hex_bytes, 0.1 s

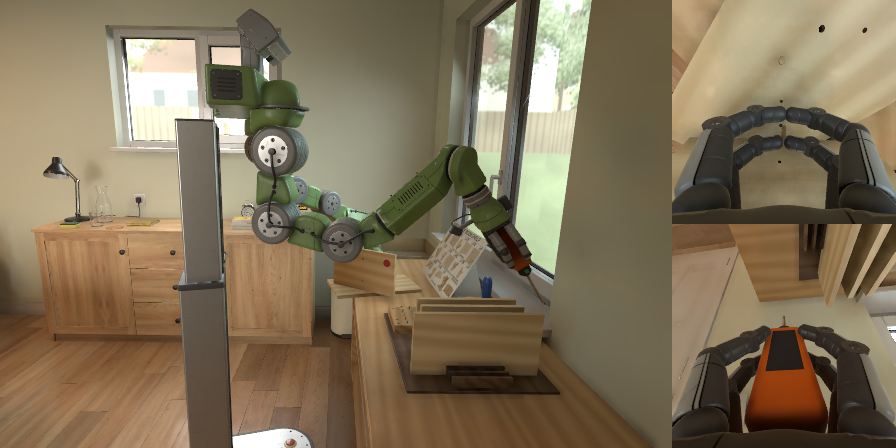R 408 246 845, 57 82 -5, 9 0 100, 28, tips 18 -21 144, 18 23 145, -18 27 146, -18 -24 145. L 161 589 1632, -6 99 -10, 85 0 -52, 0, tips 18 8 130, 18 -5 130, -18 -8 131, -18 8 131. Base. Camera 1362, 0 20 98, 100 -1 0

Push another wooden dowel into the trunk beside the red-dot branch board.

800800800800800800E428008008008008008008008008008008008007F7801812800800800FFF800800800800800800800800800800800800800800800
